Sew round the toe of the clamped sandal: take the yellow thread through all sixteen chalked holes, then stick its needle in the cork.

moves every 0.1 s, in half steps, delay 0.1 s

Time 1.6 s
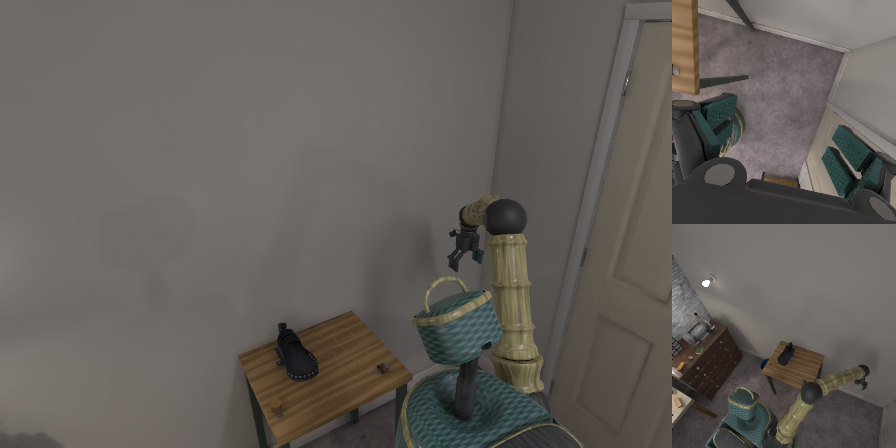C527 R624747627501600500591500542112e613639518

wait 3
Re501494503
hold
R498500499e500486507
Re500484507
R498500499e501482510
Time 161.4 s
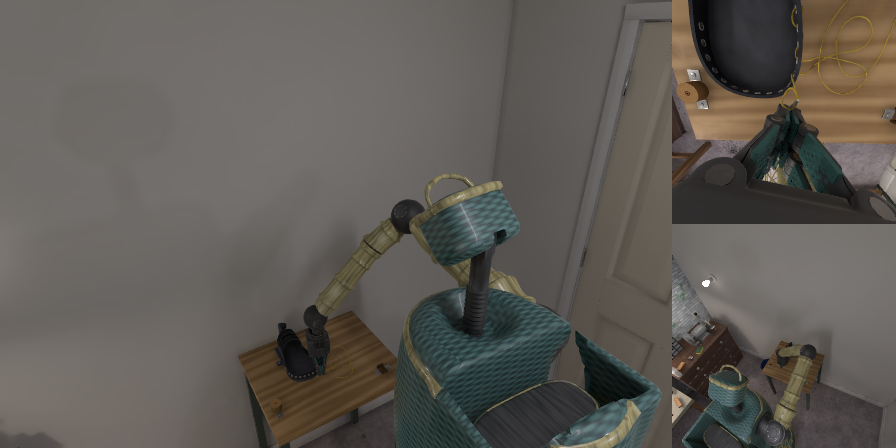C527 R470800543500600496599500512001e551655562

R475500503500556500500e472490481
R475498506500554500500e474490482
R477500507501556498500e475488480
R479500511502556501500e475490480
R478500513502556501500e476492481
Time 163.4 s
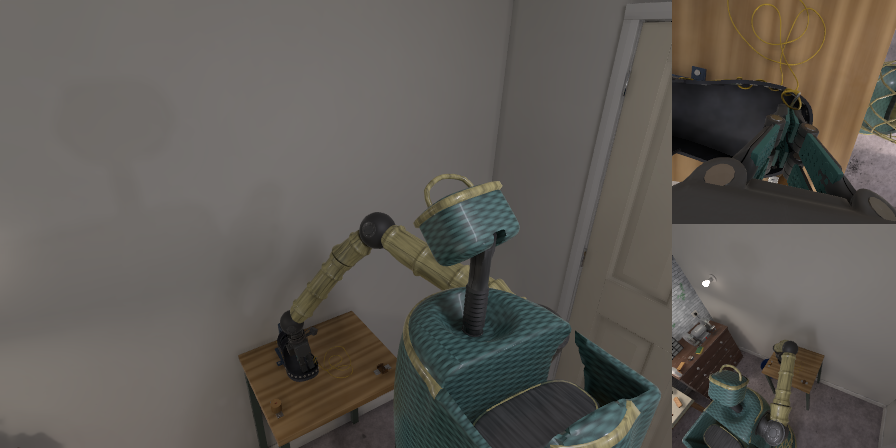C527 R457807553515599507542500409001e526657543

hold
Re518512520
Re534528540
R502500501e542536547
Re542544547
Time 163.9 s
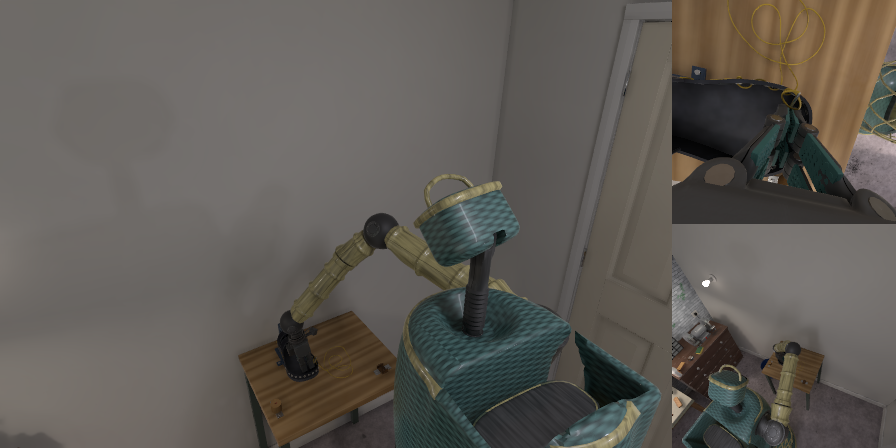C527 R458806553515599507542500409001e532662550

Re543546545
Re542550542
R502500501e534542532
Re518520516
hold
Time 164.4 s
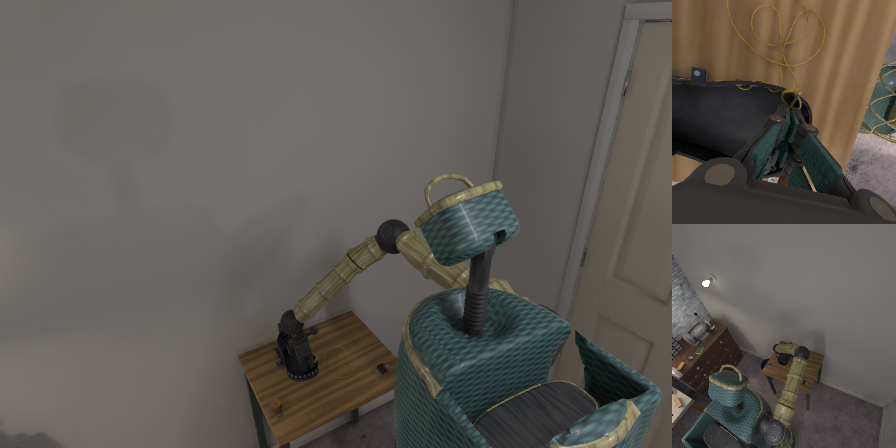C527 R458807553515599507542500409001e541672559

hold
hold
hold
R498504499499500502500
R499508495498500503500
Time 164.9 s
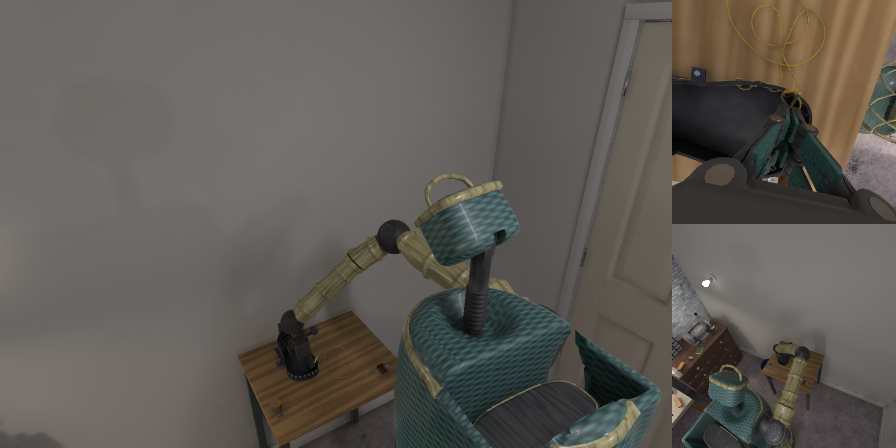C527 R457807553514599507542500409001e541672559

R497512493498500503500
R497514493496500502500
R497516493496500502500
R497514493498500503510
R497512493498500503506
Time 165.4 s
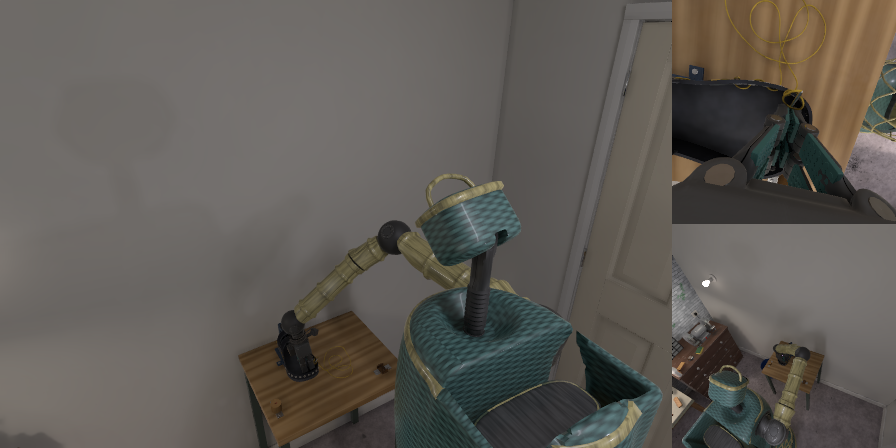C527 R457808552513599506542500409007e541672559

hold
hold
hold
R502492501501500498500
R502482501502500492500
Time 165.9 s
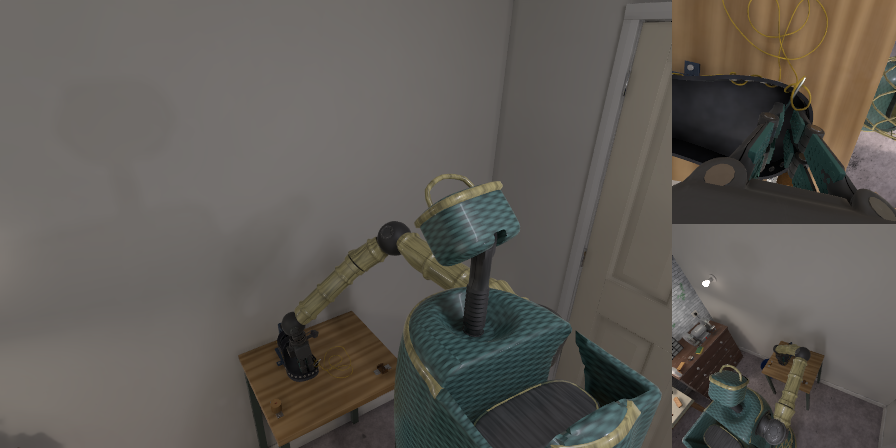C527 R457808552514599506542500409012e541673559

R503466502507500485500e483480485
R510458503512500477500e471476475
R519464507513500471500
R526476511515500467500
R529484513516500465500
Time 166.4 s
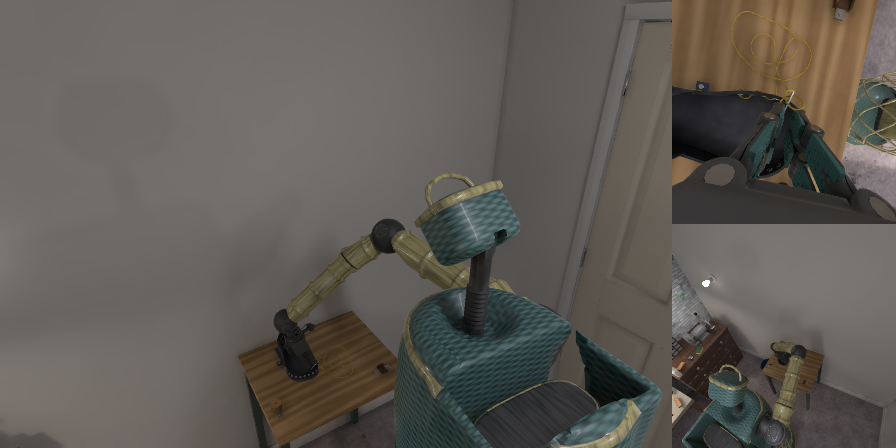C527 R462800554536592516542500409012e533668553

R529488513516500465500e453508462
R529492513516500465500e458516465
R529498513515500467500
R520500510510498476500
R511502505507498485500
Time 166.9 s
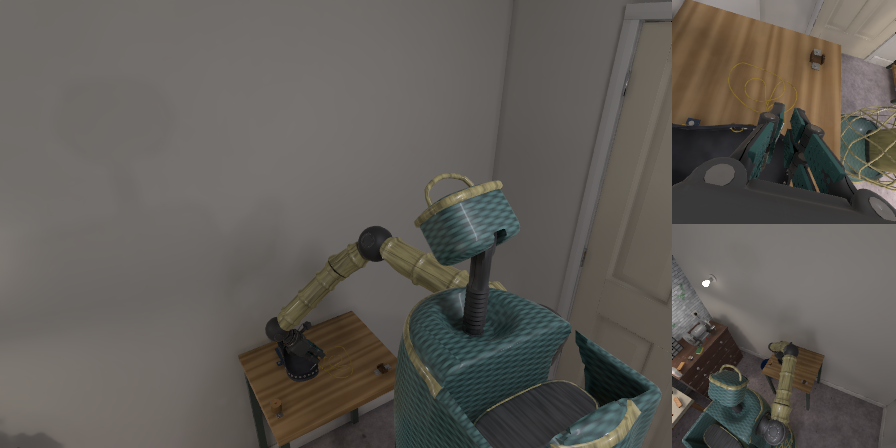C527 R468798558558577527542499409012e523671544

R508502502504500493500
hold
hold
hold
hold
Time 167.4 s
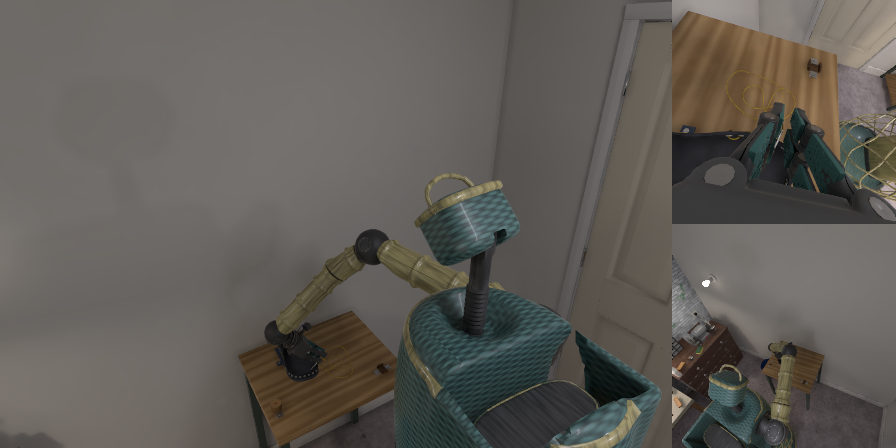C527 R469799558560575527542500409012e522672543

hold
hold
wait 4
R504500500502504492500
R507500500507508485500
R507502500508508484500
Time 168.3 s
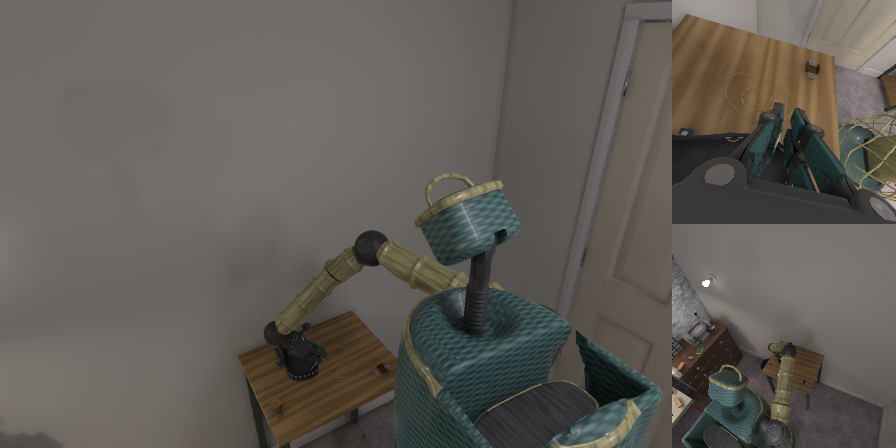C527 R470799558564572527539500408012e520674541

R505500503507508485500
R504500500503506490500e489520491
hold
hold
R500498500500500500488
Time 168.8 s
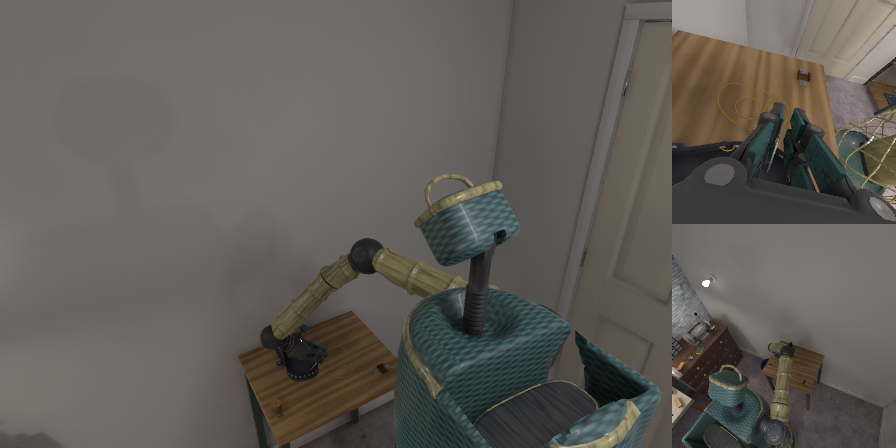C527 R471799558570566526535500406012e517677539

hold
hold
hold
hold
hold
R502500501499496506500
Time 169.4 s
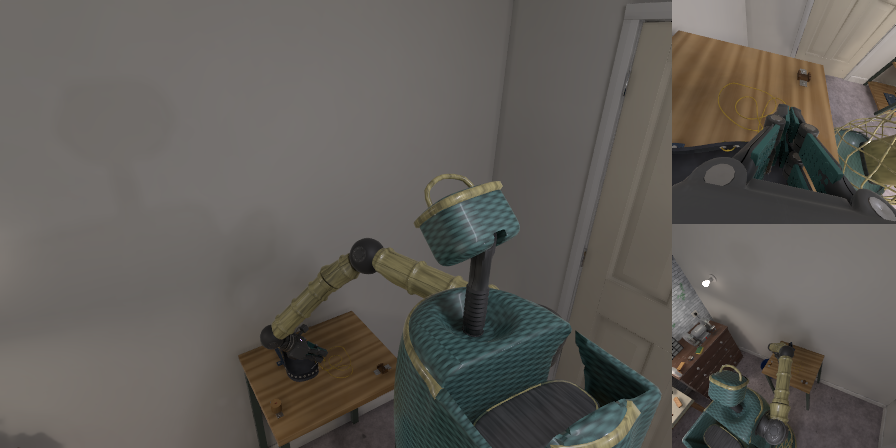C527 R471799558570566527536500407001e517677539

R502498501493490515500e526470523
R503498502487484529500
R503498502481476540500e572436558
R501498505476468544500
R496500507472460542500
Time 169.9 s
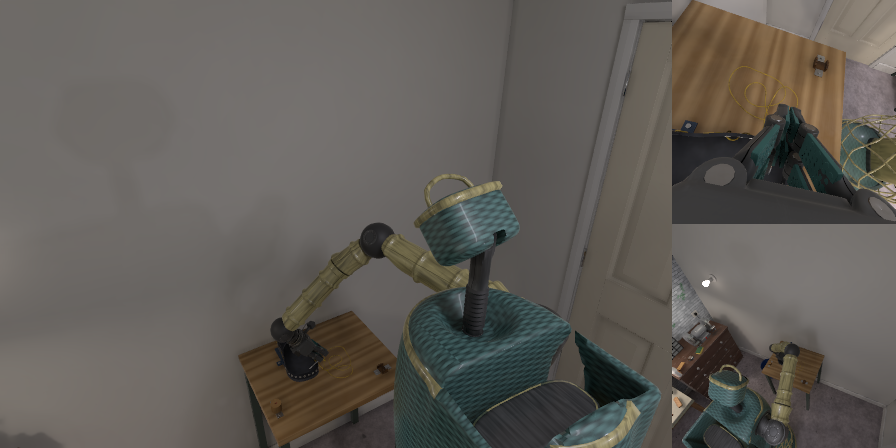C527 R471799559541587527555500417001e531665550

R487500506474452531500e578470552
R482500506479446523500e563490543
R480502506487440513500e538496526
R477502507494436506500e519496511
R475502503496436502500e509496505
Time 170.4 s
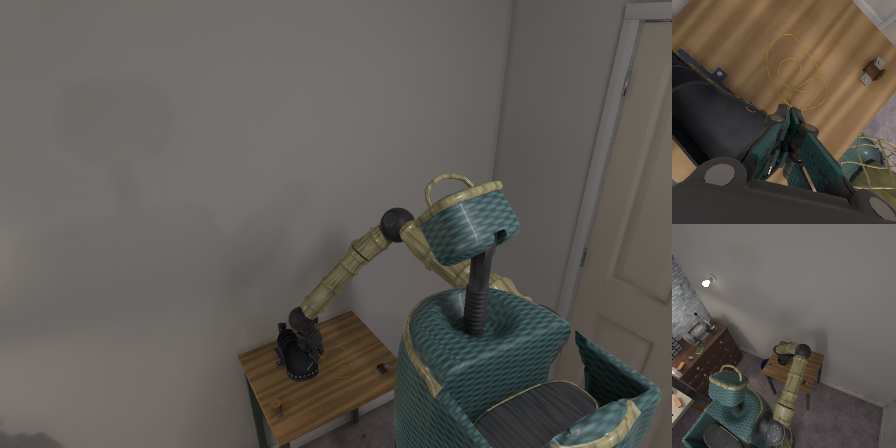C527 R467799561515595527588500452001e544661559

R473500502497436501500e509498505
R475500503497436501500e512500507
R476502502497438501500e514502508
R474502501497438501500e513506510
R473502498496436500500e514506511
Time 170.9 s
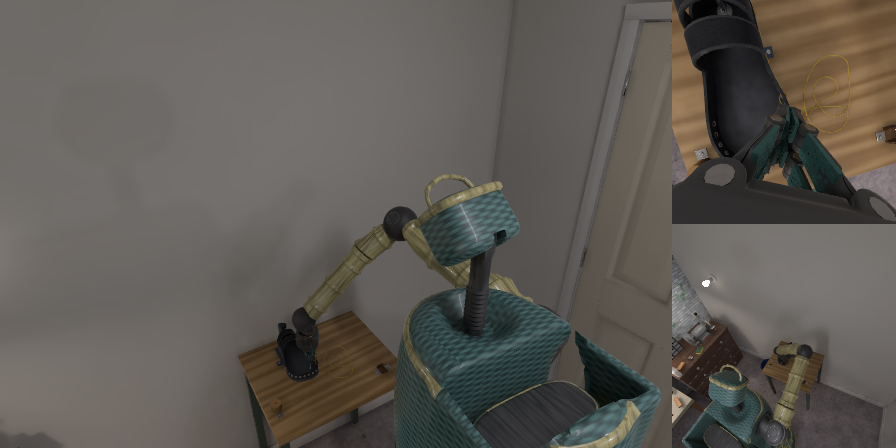C527 R459800561497596527599499515001e547661561

R473500498496436500500e514508511
R474500496497436501500e516510512
R475500494497436501500e516512512
R474500493498436499500e518516513
R475500492497436498500e513524513
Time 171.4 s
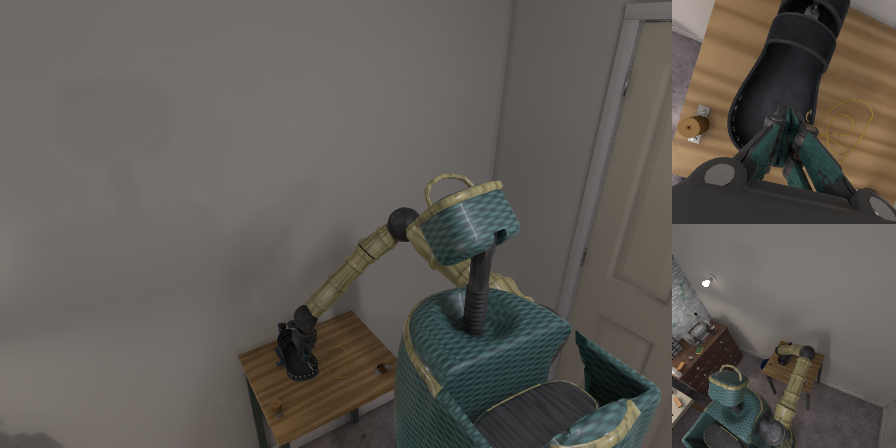C527 R452800560484597518573500568001e551664564

R476502490497436498500e513526513
R478504489498434499500e515530514
R482506491498436499500e513532513
R490514489500444500500e513536513
R495522490502454501500e516534512
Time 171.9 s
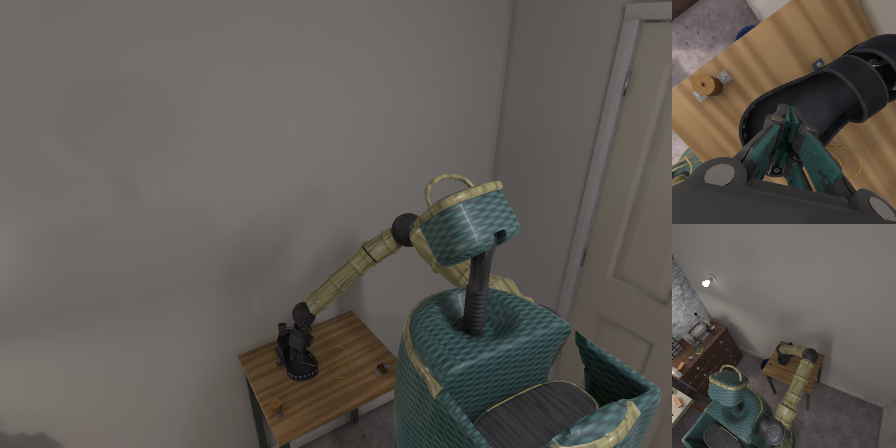C527 R447802557478597506526500597001e554672567

R500520493501470503500
R501512498499484502500
R501506498500492500500
hold
hold
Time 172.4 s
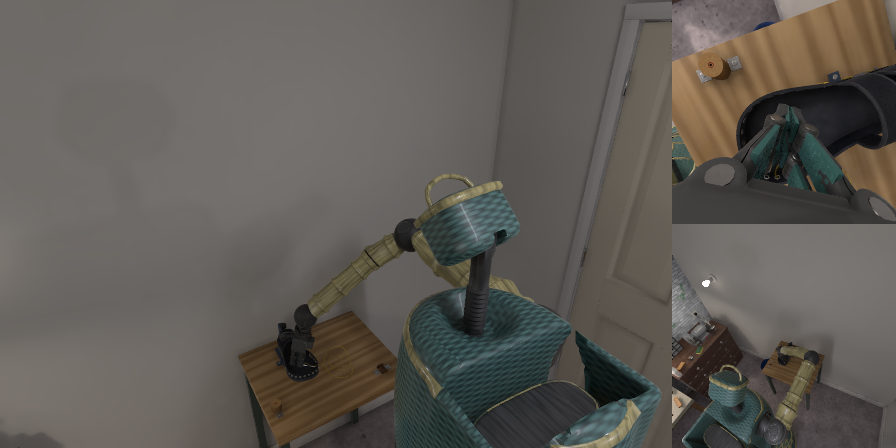C527 R447805557477597503514500599001e556676568

hold
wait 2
R503500499
R507500497
R508500498
R510500499
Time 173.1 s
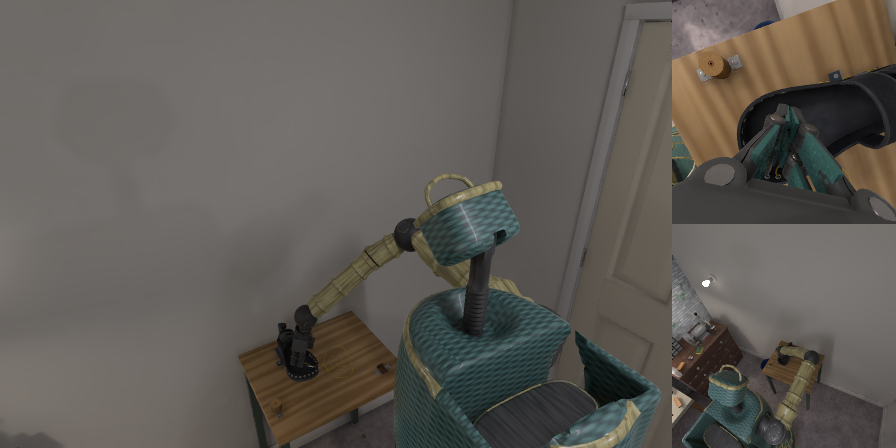C527 R448805556477597503514500599001e556675568

R510500499
R508500498
R508500498
R510502499
R513502498
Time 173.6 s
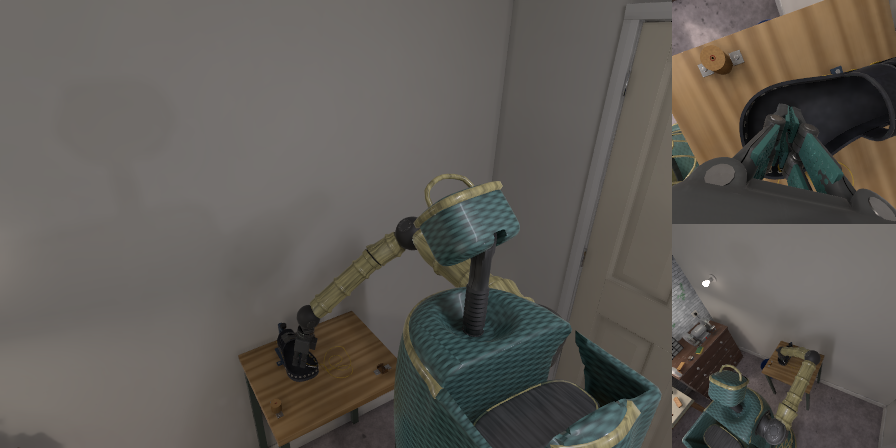C527 R451805556477597503515500599001e558674569

R513502498
R510500499
R508502498499500497500
R510502499
R511502497499500497500
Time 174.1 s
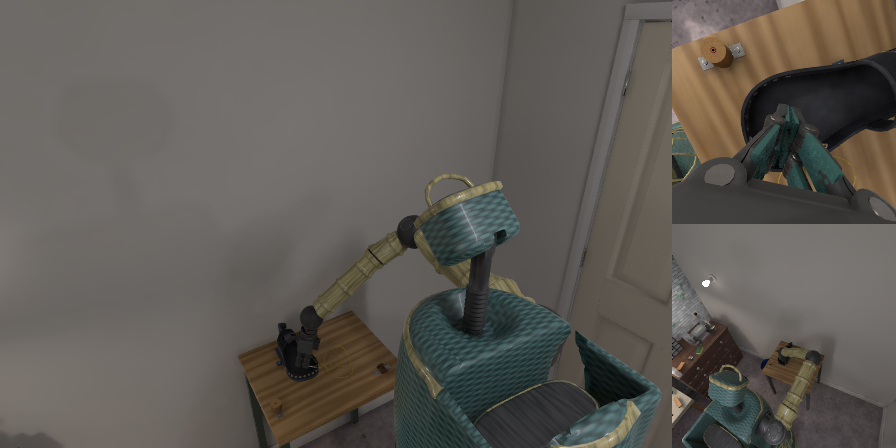C527 R454806555478598503515500599001e559674569

R511502497499500497500
R511502497499500497500
R510502499499500497500e505504503
R508502498499500497500e505506503
R509502496499500497500
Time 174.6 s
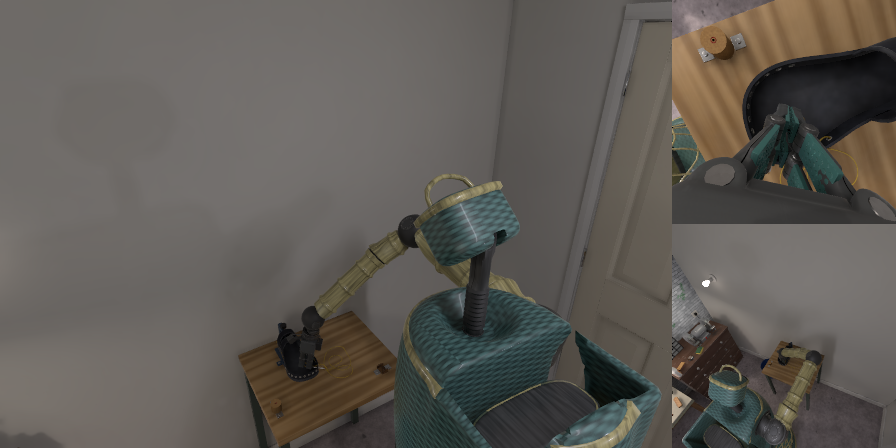C527 R456806555480598503515500599001e560674570

R509500496499500497500
R510500499
R508502498499500497500
hold
hold
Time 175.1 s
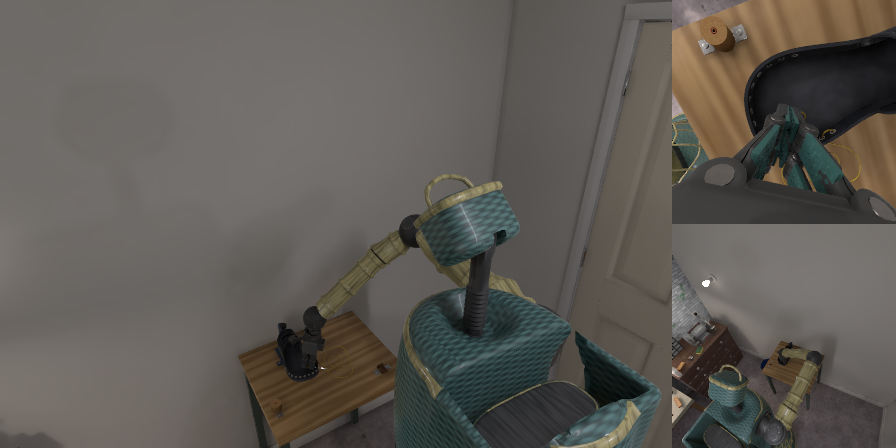C527 R459807555482598502515501599001e560673570

hold
hold
R500498500502500501510
R500500500502500501506
R500500500500500500500
hold
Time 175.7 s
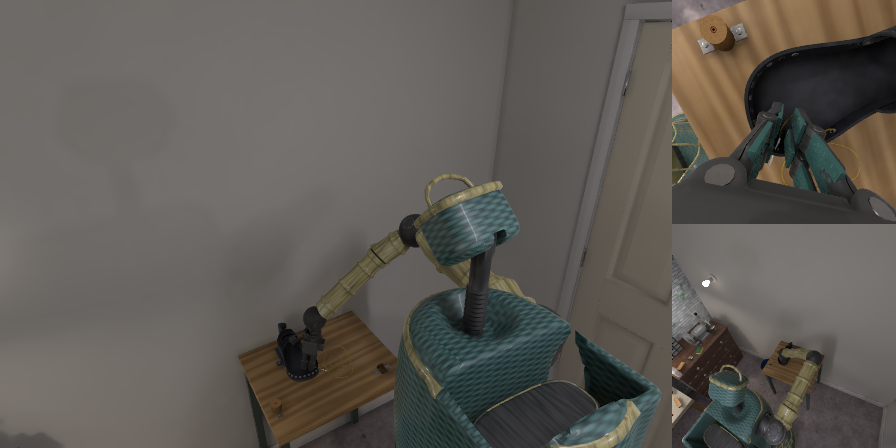C527 R459807555482598503515500599012e560673570

hold
R500492500
R498480499
R498472499
R498474499e504486500
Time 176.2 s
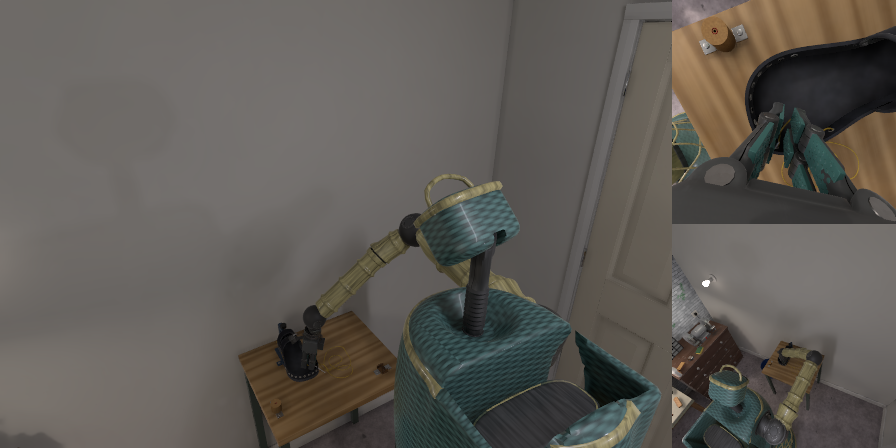C527 R459804555482598502515500599012e561670570

R497480501e506490501
Re500498500
R500498500
hold
R500498500
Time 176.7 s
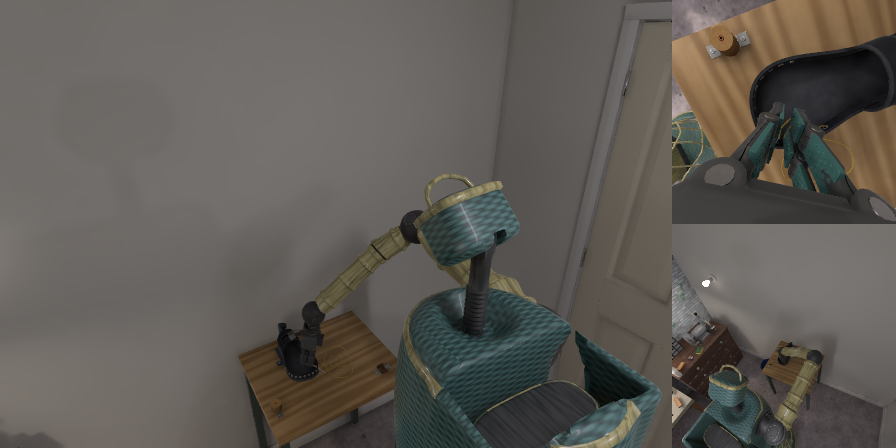C527 R458801555482598502515500599012e561669570

hold
hold
R510500499501502498500
R524498496
R543498491501504498500e524484507
R561498488499506497500
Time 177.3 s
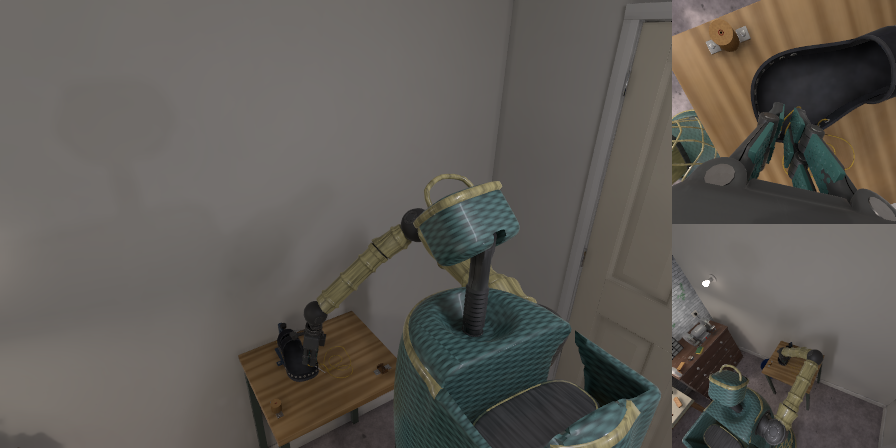C527 R463801554483599503516499599012e564667571

R570500489498508496500
R568504488498508496500e536480510
R544524489e515504507
R515540495499502497500e492526502
R499546502e486534501
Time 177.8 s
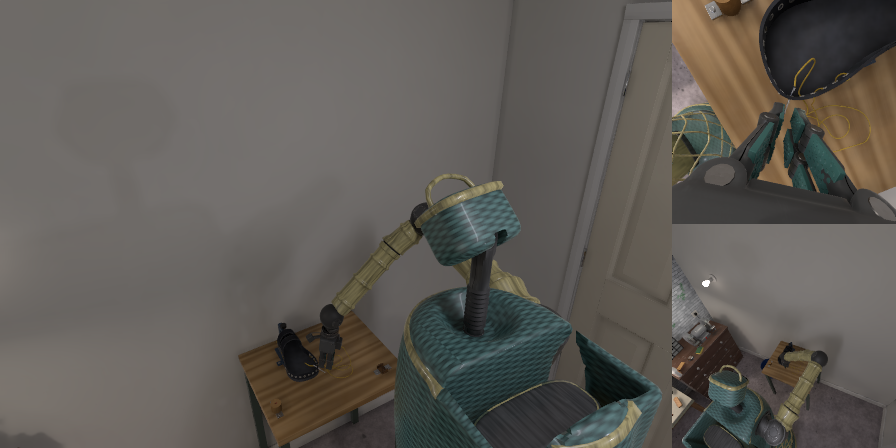C527 R476805551486599503521500598012e569665573

R495542501e484534500
R495526501
R497512498
R498504499
hold
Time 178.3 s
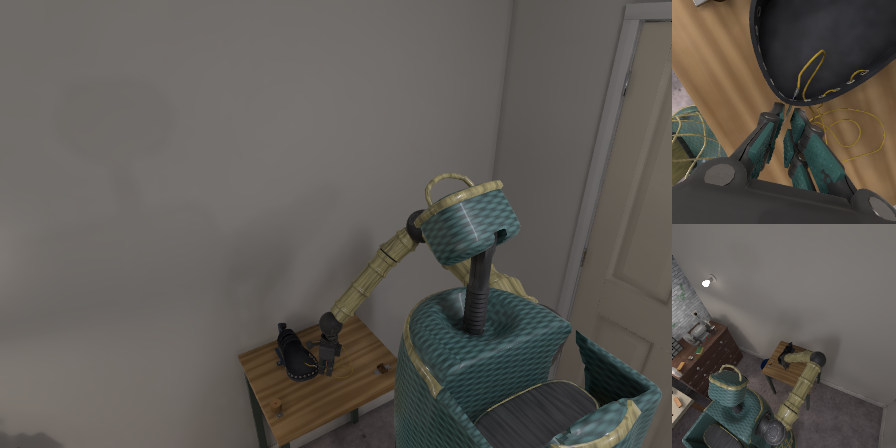C527 R475812551486599503522500598012e567670573

R500500500500500500488
hold
R500500500
hold
hold
hold
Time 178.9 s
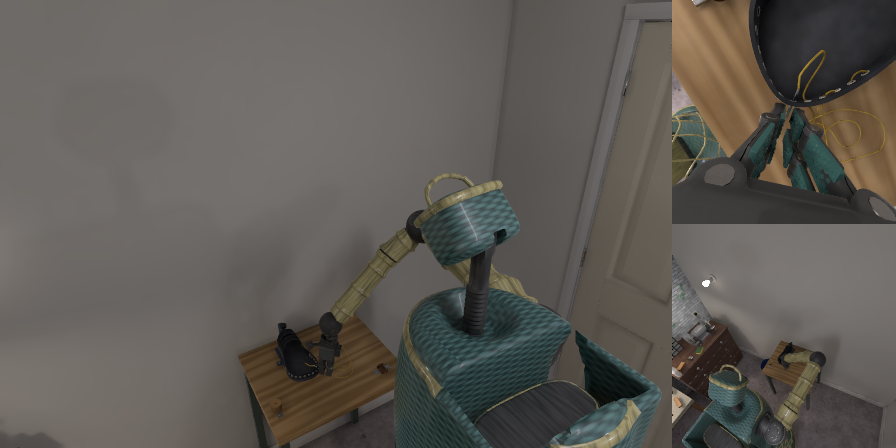C527 R475812552486599503521500598001e567670573

hold
hold
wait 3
R504496500498500485500
R508494498494500471500
R512496496493500465500e470514489
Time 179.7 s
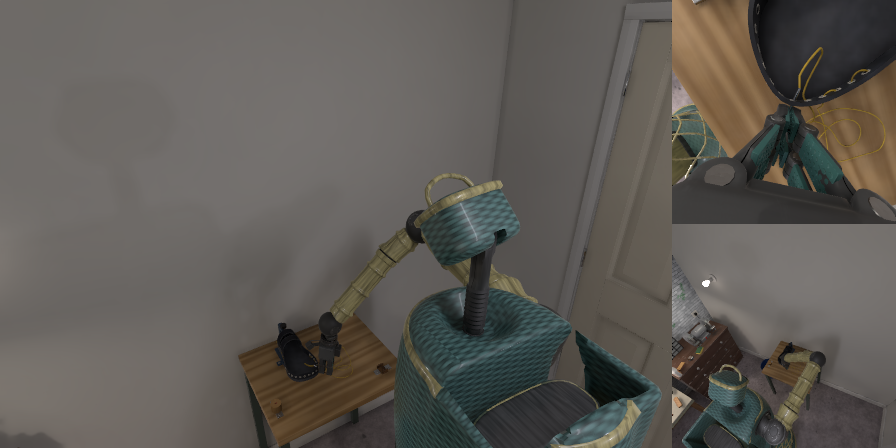C527 R476811552497600501521500598001e564671571

R516498493494500468500
R522500495496500476500
R525502494495500485500
R523502493494502487500
R522498495491502488500
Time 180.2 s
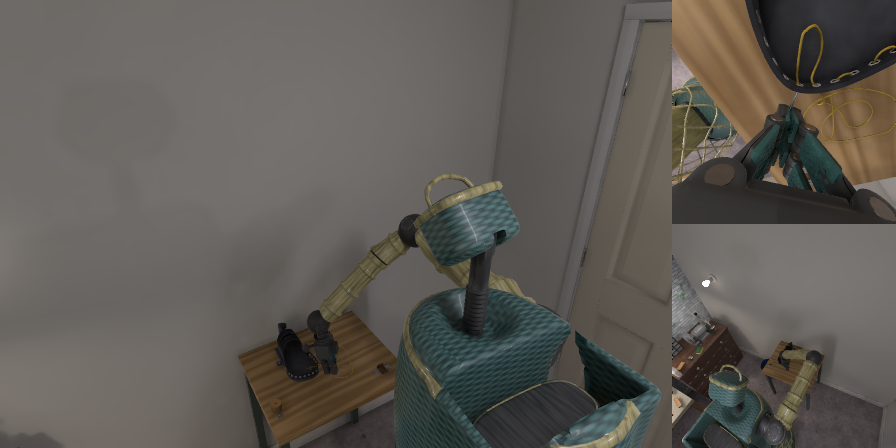C527 R481811550515599496522501598001e560673570

R533494492489504484500
R550488486486506480500e520508510
R566474479482508475500e529504513
R578458475478510470500e537500516
R584434469470514465500
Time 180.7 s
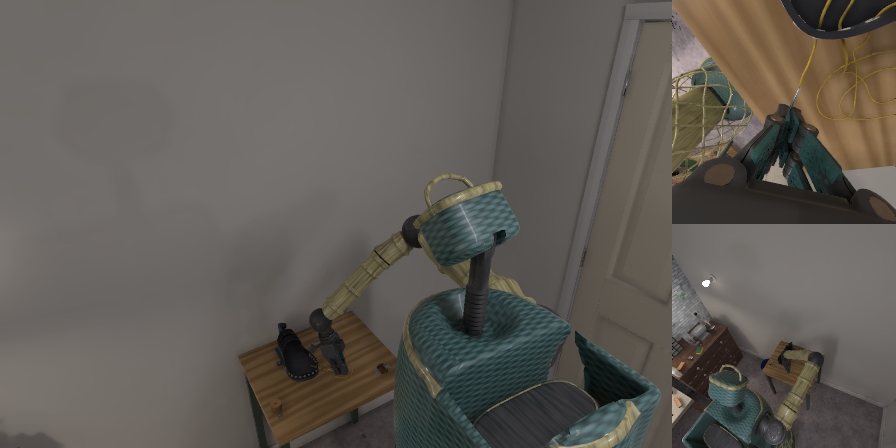C527 R494807547532593483528508596001e567674573

R585414465463516464500
R575398461459520463500e555488517
R563386458457522467500e560492517
R549376462455524470500e565488516
R539372463456526473500e566488514
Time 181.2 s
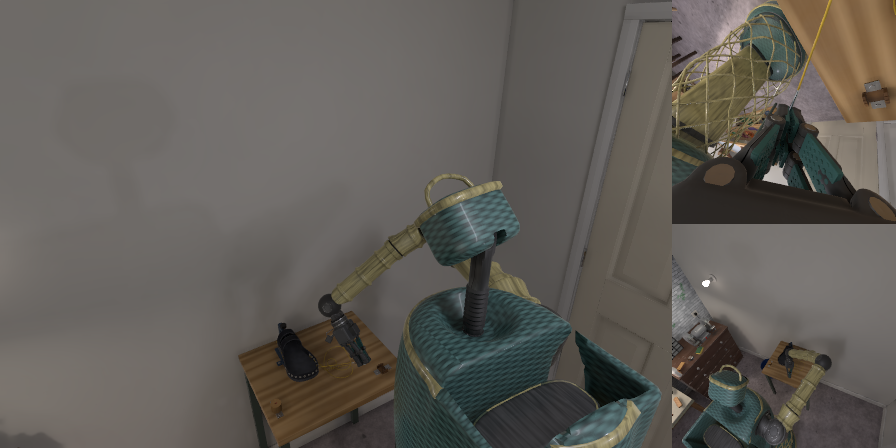C527 R515778536551565444551530581001e582669577

R528370466458528477500e567488513
R520366470460528478500e566484510
R513362475462530482500e566480507
R509362477463530484500e570476505
R504362481464530485500e571476503
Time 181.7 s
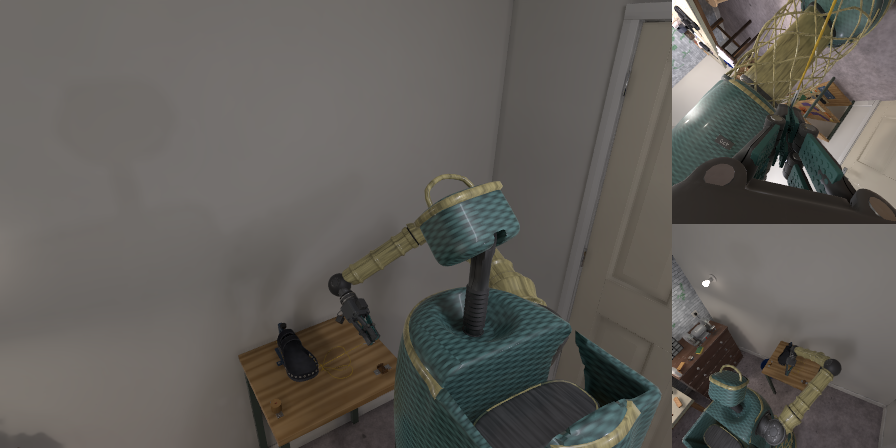C527 R520747529542536417573541555001e600663579

R501364487466530486500e570476500
R497364493468530487500e572472497
R496362495470530489500e571472494
R494360499470530489500e571470491
R493362500471530490500e570470489
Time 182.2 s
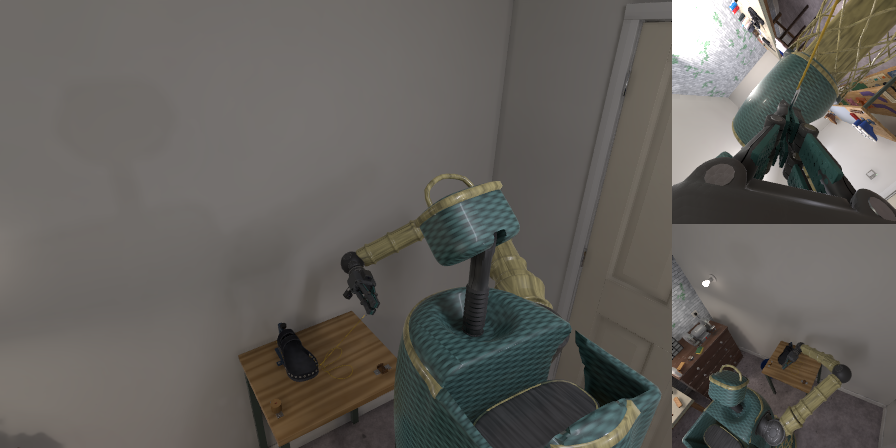C527 R519711526520507402588543521001e619655578

R490362505471530490500
R489364507472530492500
R488364509472530492500
R487364511474528493500e563474482
R487364513475528494500
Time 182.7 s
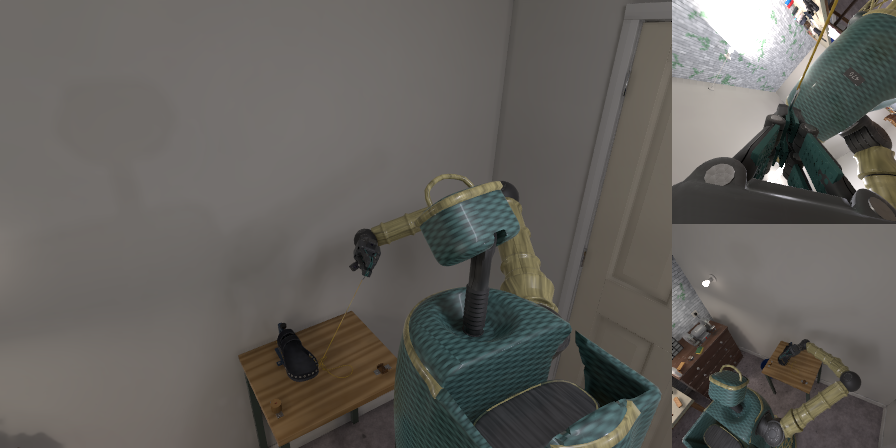C527 R516675528493482402592537487001e636646574

R487366513475528494500
R487366513475528494500
R486364515477528495500
R486366515477528495500
R486368515479528496500
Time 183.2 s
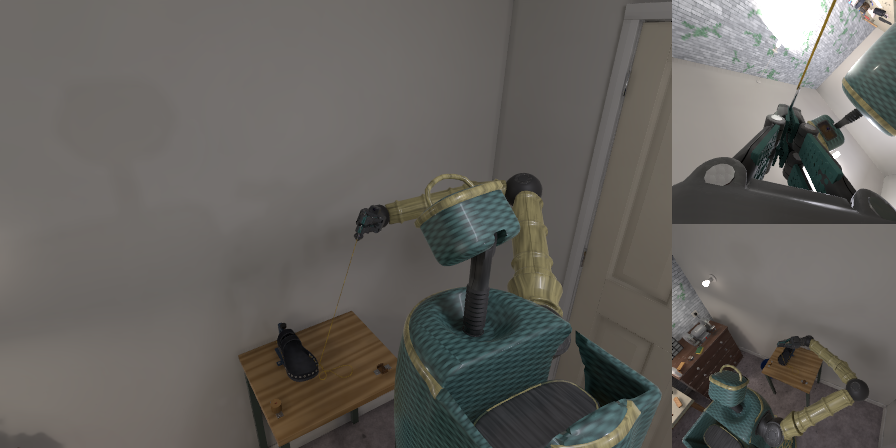C527 R513635533466462414585526455001e650637567

R486368515480530495500
R486366515481530496500
R487366513481530496500
R487368513481528496500
R487366513483528497500
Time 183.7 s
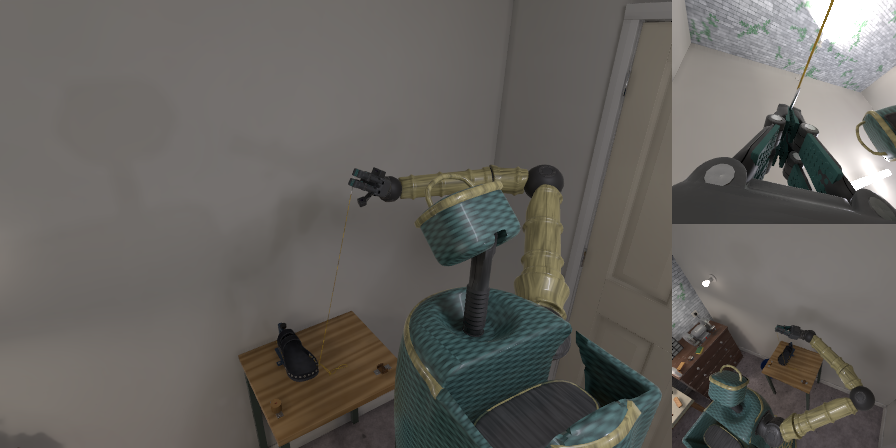C527 R509600537445451432572514432001e660628559

R487368513483530497500
R488368512483530497500
R489366510485530498500
R487366511485530498500
R487366511485530498500
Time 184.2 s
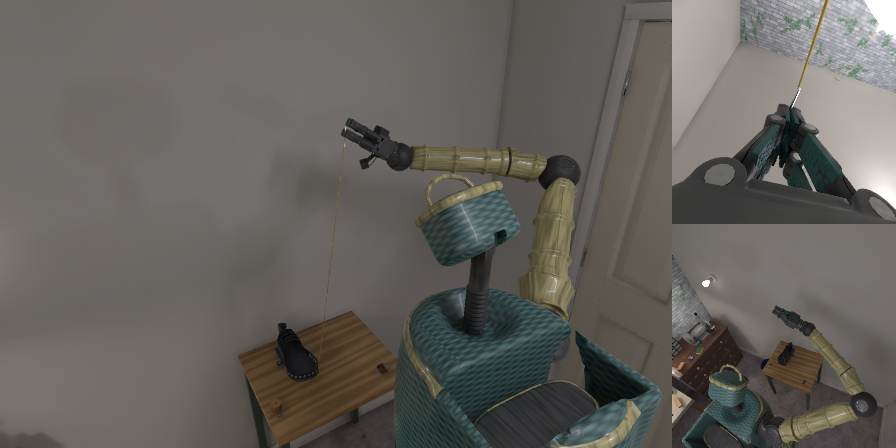C527 R506566541429445456552502414001e664617550

R487366511486530496500
R487366511486530496500
R486366508485528498500
R486368508487528499500
R486378508489526498500
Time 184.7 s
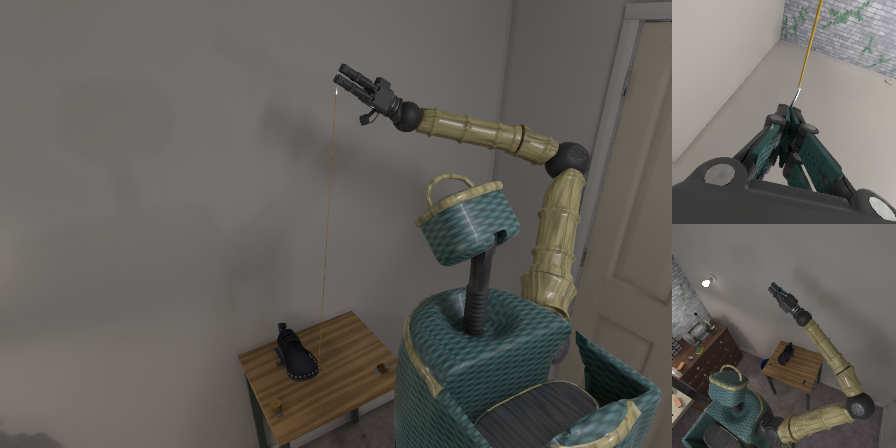C527 R502531545420443481529491405001e661604540

R487392506489524498500
R492412505491518499500
R495432501493514500500
R497452501495510501500
R498468499
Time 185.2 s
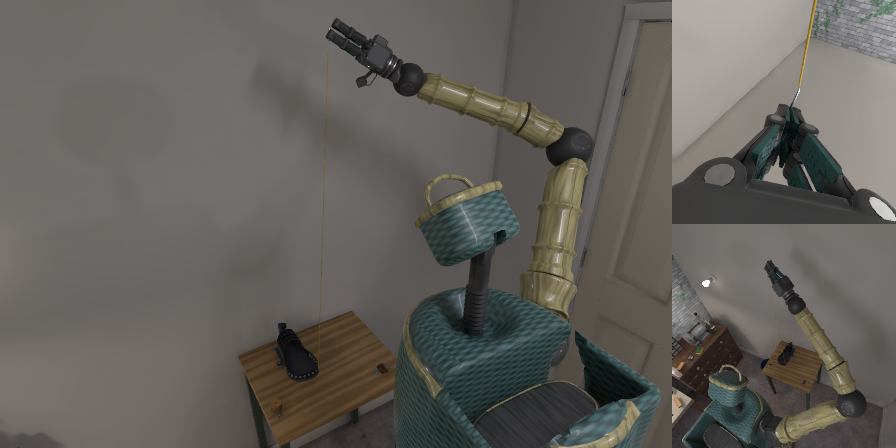C527 R500511546417444497514484402001e656592530

hold
hold
hold
hold
hold
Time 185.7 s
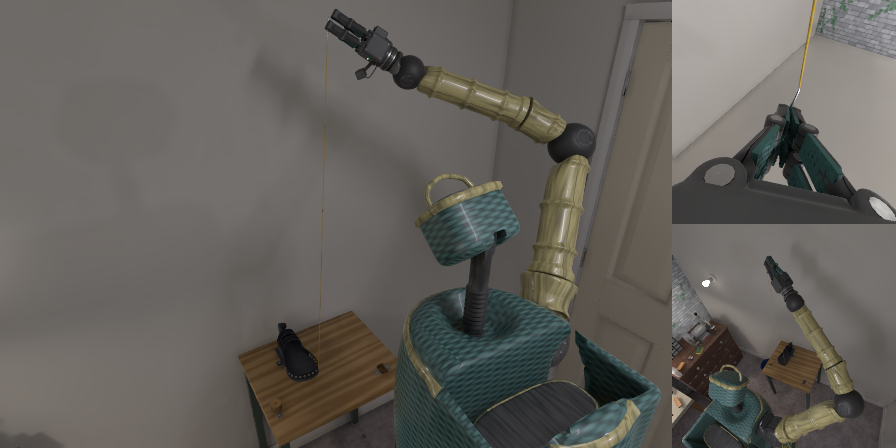C527 R500509547418443498514484402001e656591529

hold
R493516503497500498500
R488538512492500498500
R479572520484500492500
R468604525477498488500
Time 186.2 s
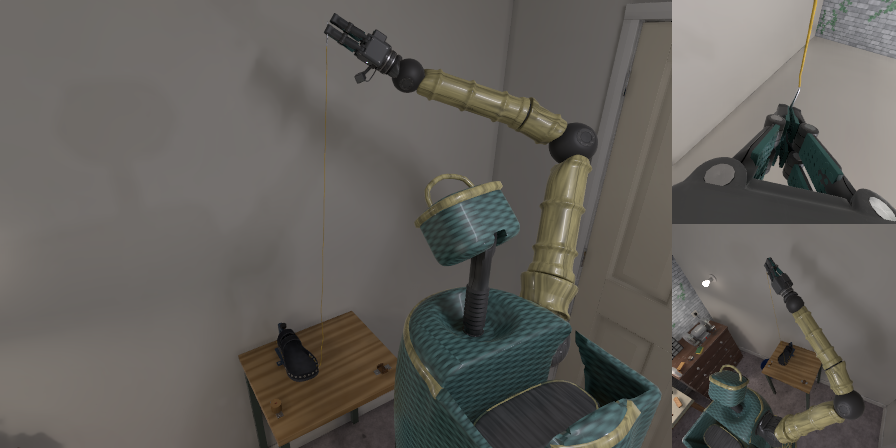C527 R498518549416446501513477404001e657590527

R462620531469496486500
R459628536466496482500
R460628534466494479500
R464630532465490476500
R473630533465488476500
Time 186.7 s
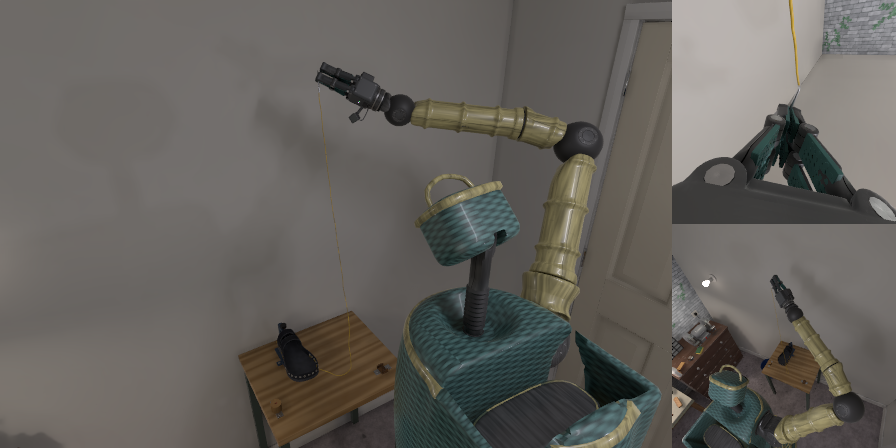C527 R489548556409459510512451414001e658591528

R481628535468486476500
R490612529477486477500
R495592523482486480500
R499584518484486481500
R500578516488486481500
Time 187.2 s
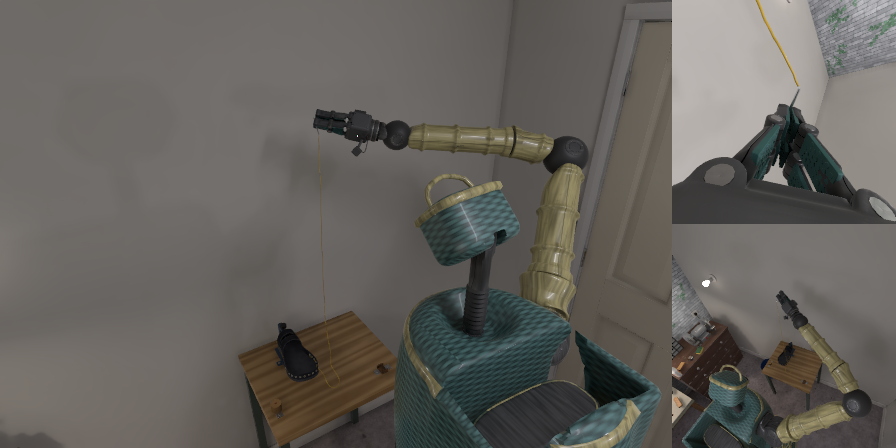C527 R485580564402483506509428431001e660610547

R501572514493486484500e496610580
R501568514495486485500
R500568512496486484500
R498580511500484481500
R497592512505482480500
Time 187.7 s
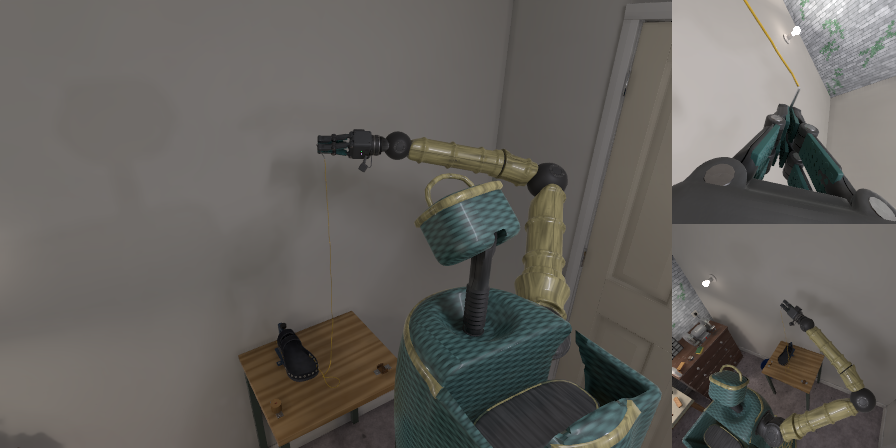C527 R486600568400499494505424436001e658636564

R498602515508480479500
R501612514516480477500
R503622511528482477500e492558521
R505624508539486479500
R509624505544490482500
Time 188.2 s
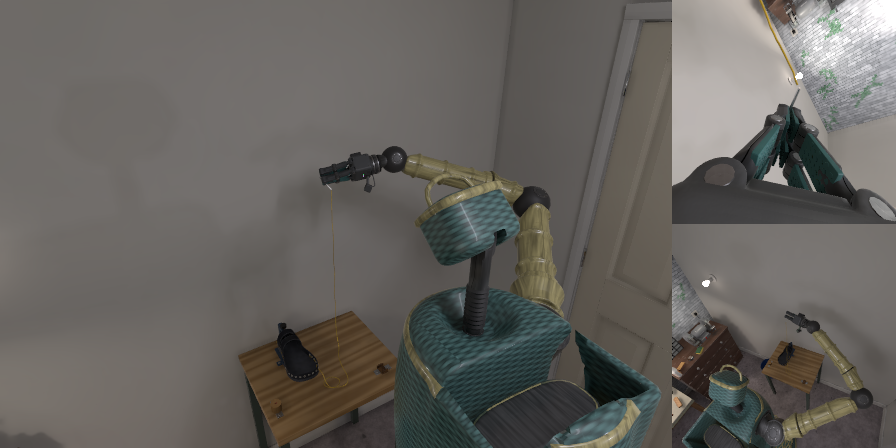C527 R487631571404521480502437422001e656656571

R512624507548496487500
R514626508550502491500
R515624507550508495500
R514618504546510497500
R509596501534510497500
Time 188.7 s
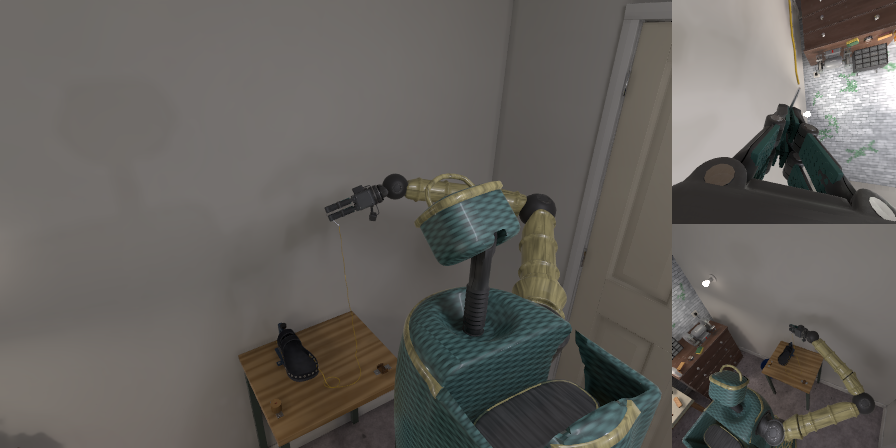C527 R490662573406533493498473404001e664659569

R504578498523510497500
R503570499520510498500e507482492
R501570498515510498500e501494498
R499576497513510494500
R496580495511512493500
